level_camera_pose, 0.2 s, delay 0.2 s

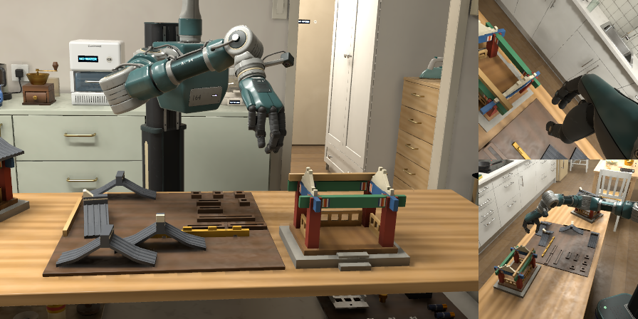R 65 247 1086, -2 100 0, 42 1 -91, 30, tips 15 24 125, 23 69 125, 6 70 126, -9 40 66, -21 39 60. Base. Camera 480, 1 25 97, 100 -3 0
R516562521498600500542501409030t500500500i500500500m500500500r500500500l500500500 B500500500

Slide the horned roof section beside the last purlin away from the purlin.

Rl501500499 B509557367
